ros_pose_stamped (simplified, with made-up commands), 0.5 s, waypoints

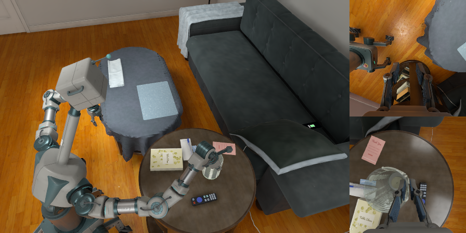R 704 -529 446, 39 -16 -91, -39 -92 0, 9. L 457 253 313, 0 0 -100, 99 17 0, 42. Base. Camera 126 -812 1521, 45 47 -75, 73 -68 1
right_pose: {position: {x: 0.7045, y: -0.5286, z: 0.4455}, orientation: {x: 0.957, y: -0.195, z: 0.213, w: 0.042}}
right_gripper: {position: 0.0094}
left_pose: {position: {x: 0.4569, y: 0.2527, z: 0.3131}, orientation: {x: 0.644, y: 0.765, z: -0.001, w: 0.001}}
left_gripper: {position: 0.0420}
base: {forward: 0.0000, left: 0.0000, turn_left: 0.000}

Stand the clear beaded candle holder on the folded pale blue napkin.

right_pose: {position: {x: 0.7110, y: -0.5380, z: 0.4581}, orientation: {x: 0.955, y: -0.199, z: 0.218, w: 0.042}}
right_gripper: {position: 0.0002}
left_pose: {position: {x: 0.4569, y: 0.2528, z: 0.3129}, orientation: {x: 0.644, y: 0.765, z: -0.001, w: 0.001}}
base: {forward: -0.0001, left: 0.0000, turn_left: 0.000}
